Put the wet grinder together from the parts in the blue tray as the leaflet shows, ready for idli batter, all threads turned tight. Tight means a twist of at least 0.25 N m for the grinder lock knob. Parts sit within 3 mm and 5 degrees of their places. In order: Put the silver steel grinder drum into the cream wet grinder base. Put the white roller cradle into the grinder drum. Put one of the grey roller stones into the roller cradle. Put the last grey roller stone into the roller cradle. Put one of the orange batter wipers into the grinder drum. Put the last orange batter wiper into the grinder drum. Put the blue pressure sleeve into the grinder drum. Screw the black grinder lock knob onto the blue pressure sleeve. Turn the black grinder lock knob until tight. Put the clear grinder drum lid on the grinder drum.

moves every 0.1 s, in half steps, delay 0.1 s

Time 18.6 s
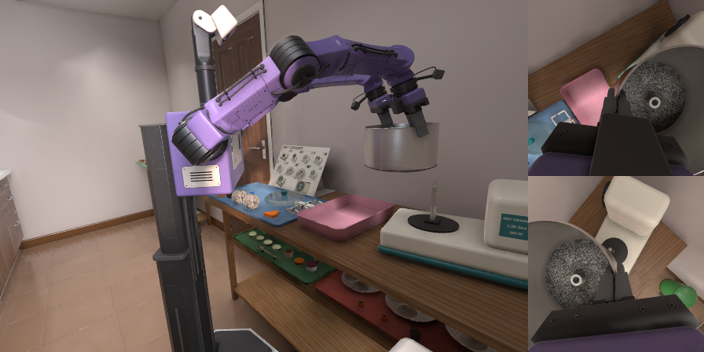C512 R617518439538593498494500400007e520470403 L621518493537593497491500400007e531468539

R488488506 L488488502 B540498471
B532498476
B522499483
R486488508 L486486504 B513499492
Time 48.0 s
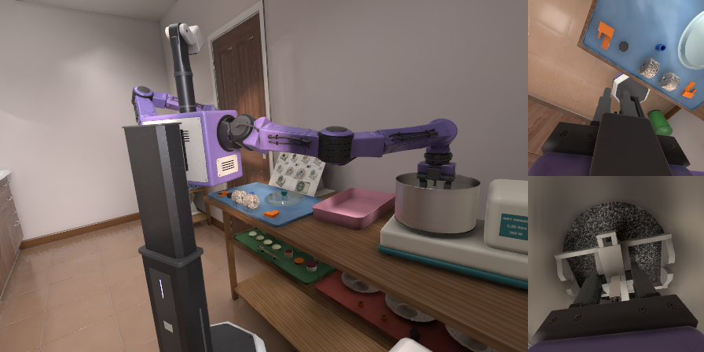C512 R627574451500600500577500436051e545519433 L426542621500600500583500445020e353464587

hold
hold
hold
hold
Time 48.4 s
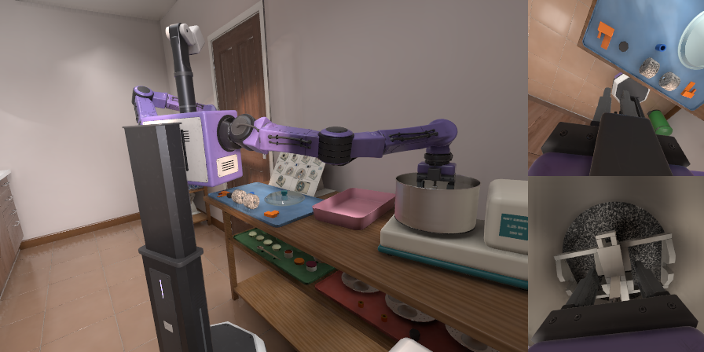C512 R627574451500600500576500435066e545519432 L426542621500600500583500445020e353464587

hold
R500496500
R500476500
R500446500
R498404500
R496374506
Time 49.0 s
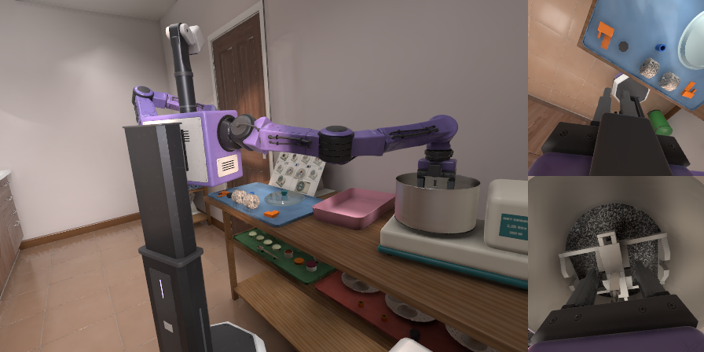C512 R628567451500600500576500435066e546518432 L427542621500600500583500445020e353464587

R482372530498500500500
R465390562
R445428599496502498500
R432464625496504496500
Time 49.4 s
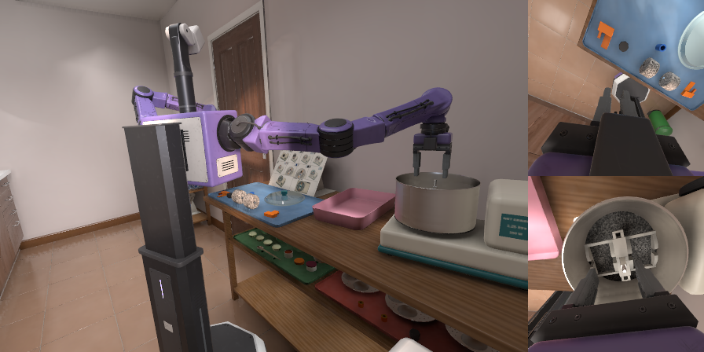C512 R623549458501600499576499435066e546514432 L426542621500600500583500445020e353464587

R422490641496504496500
R420502647496504496500
R418512647496504496500
R420526645496504496500
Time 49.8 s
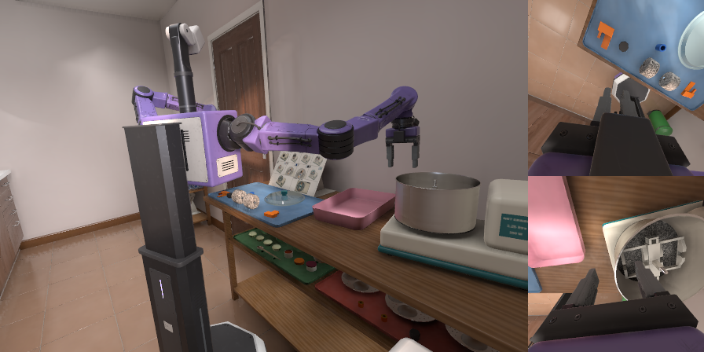C512 R611548482504600496575494434066e546515433 L426542621500600501583500445020e353464587

R422546641498504496500
R424562637498504496500
R426576633
R428582631498502498500
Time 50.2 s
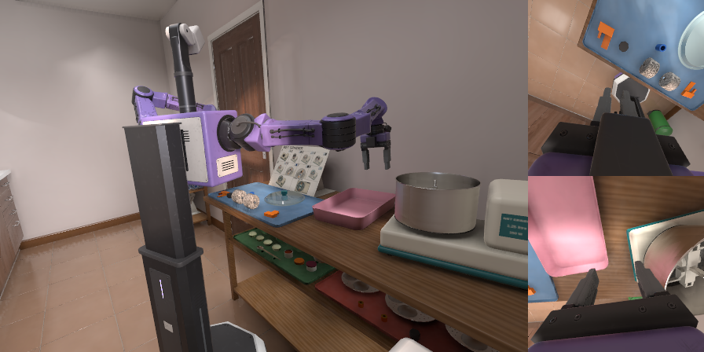C512 R601554501507600493573491432066e548510436 L426542621500600501583500445020e353464587

R430584631500504496500
R430584631500504496500
R428586631500504496500
R426586629500504496500
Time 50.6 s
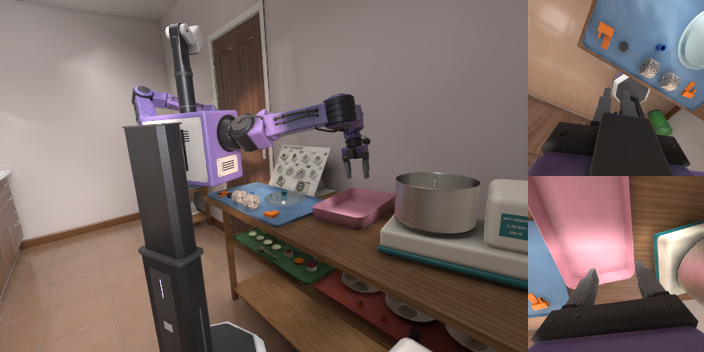C512 R589569525509599491571487431066e554496454 L426542621500600501583500445020e353464587

R426588629500504496500e514498634
R428588629500504496500e506514638
R432588625500502498500e496522640
R437590615500502498500e488532632
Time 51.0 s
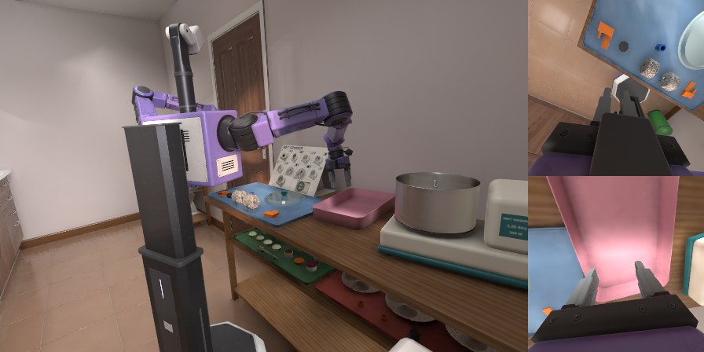C512 R577583546511599489570484430066e556496477 L426542621500600501583500445020e353464587

R453592585500502498500
R469592552
R486584522
R496572508
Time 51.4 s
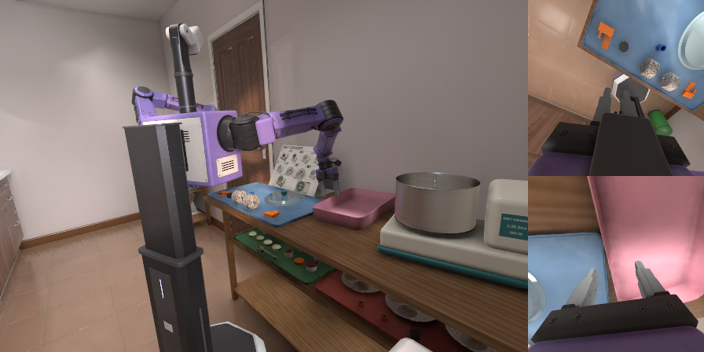C512 R571598557512599487569483430066e554502492 L426542621500600500583500445020e353464587

R500548502
hold
hold
R500500500
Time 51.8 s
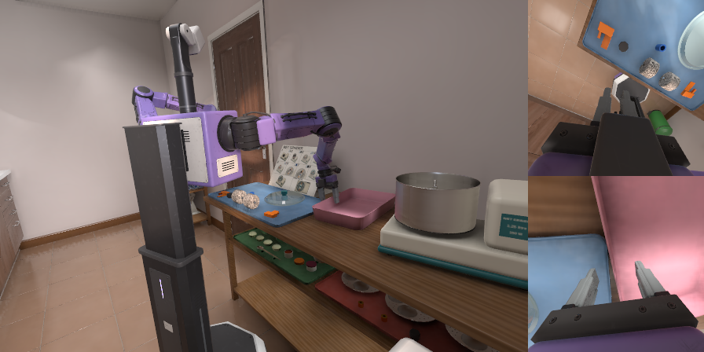C512 R571604558512599488569483429066e553505494 L427542621500600500583500445020e353464587

hold
hold
R500500500500500500460
R500500500500500500460
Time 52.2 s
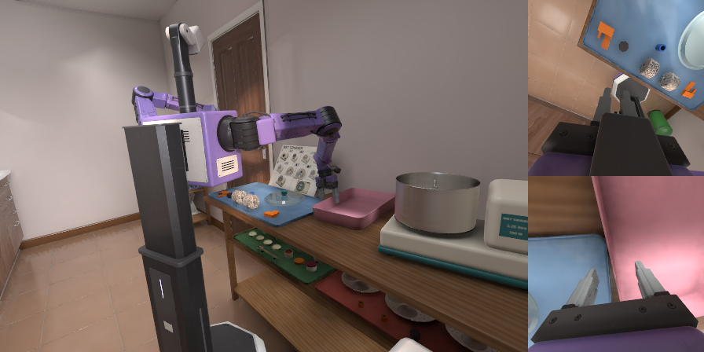C512 R571604558512599488569484429062e553505494 L426542621500600500583500445020e353464587

R500500500500500500460
R500500500500500500470
hold
hold
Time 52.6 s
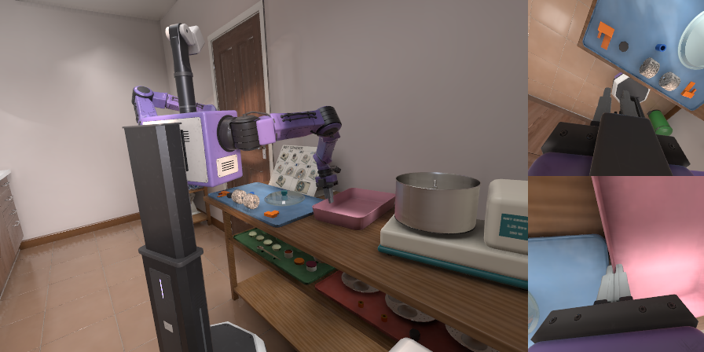C512 R571604558512599489569484429004e553505494 L426542621500600500583500445020e353464587

hold
hold
R490500484498502498500
R480502468498506498500
R467502452498508498500
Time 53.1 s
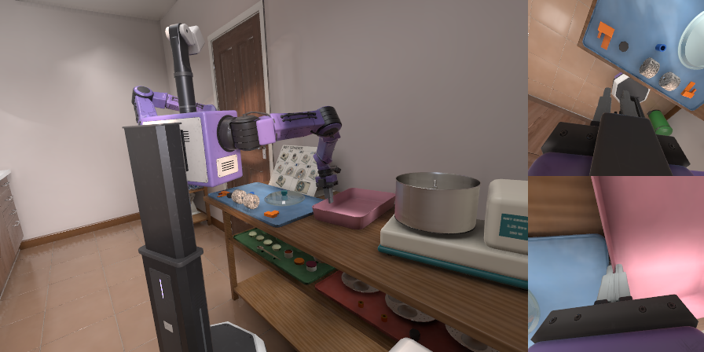C512 R570604557511599489569484429003e554505492 L426542621500600500583500445020e353464587

R461502444500510500500
R457502441498510500500
R455502439498512500500
R455502439498512500500
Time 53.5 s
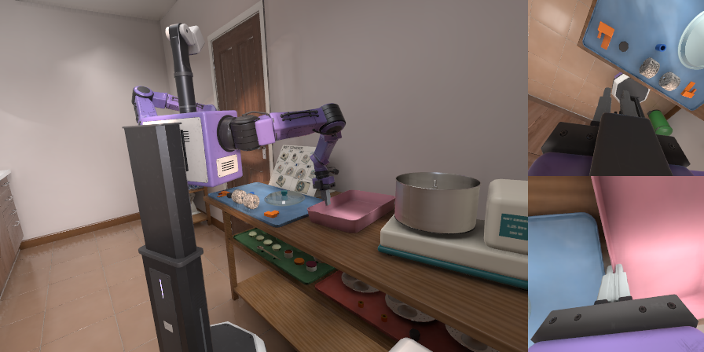C512 R564604548511599489565484425003e556503484 L426542621500600500583500445020e353464587

R457502439498512500500
R461502444498510500500
R467502452498508500500
R478502468
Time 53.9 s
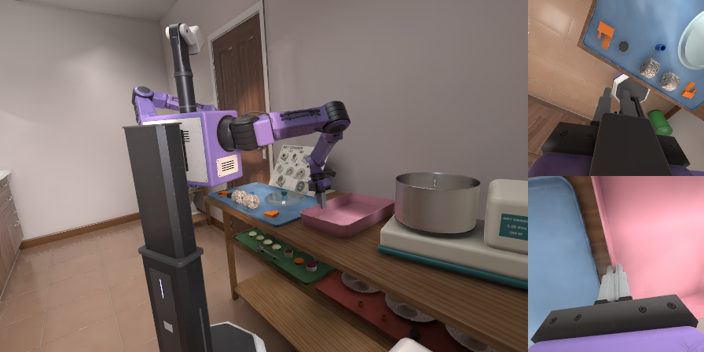C512 R557604539510599488560484421003e557502476 L426542621500600500583500445020e353464587

hold
hold
hold
hold
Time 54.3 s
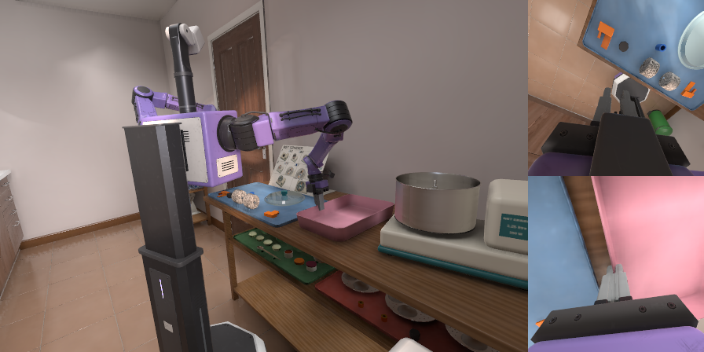C512 R555604536510599488558484420003e557502474 L426542621500600500583500445020e353464587

R500502500498500500540 L488500506502500498500
R500502500498500500540 L474500512506500496500
R500502500498500500540 L452500523510500494500
R500494500498500500525 L436500531512500492500e420550485
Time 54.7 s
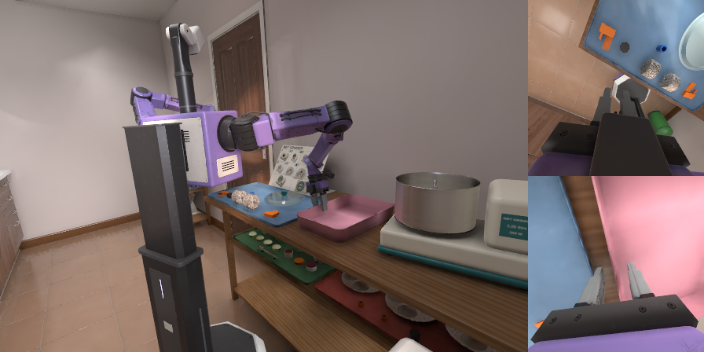C512 R555604536510599487558484420051e557502474 L423542623502600503583500445020e349465586

R498474500 L418500539516500490500e396590487
R496450502 L409500543518498490500e380638487
R476430516 L407502545518500490500e386688489
R454422531502500500500 L407502545518498490500
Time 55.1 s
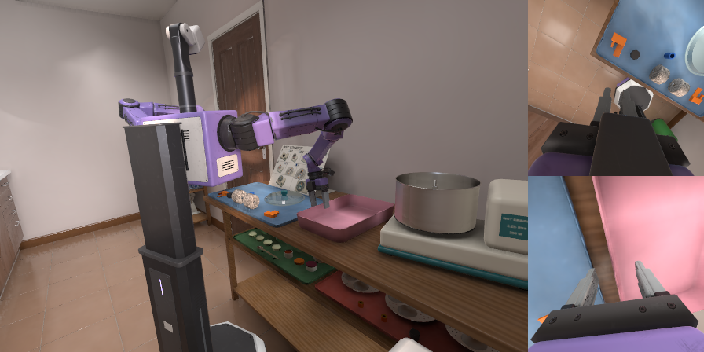C512 R555600536510599487558484421066e557500474 L411542629508599511583499445020e335477584

R421436553504500502500 L407502547520498490500
R395458573504500504500 L405502549520498490500e466702464
R375478586504500504500 L407504547520498490500e479650454
R365488590504500504500 L414504541516498492500e483594452
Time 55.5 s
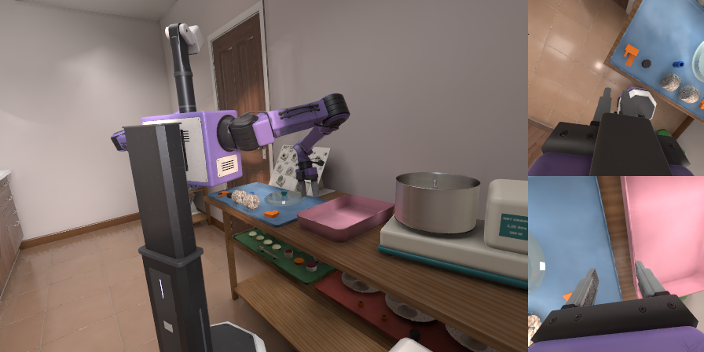C512 R540589547509599489558486420066e555495482 L395542637516596522583499445020e323519580

R363490590504500504500 L428502533512496494500e488556460
R361490590506500506500 L446498523510498498500e492532472
R363490592506500506500 L468498514
R361492592506500506500 L484500508504500500500
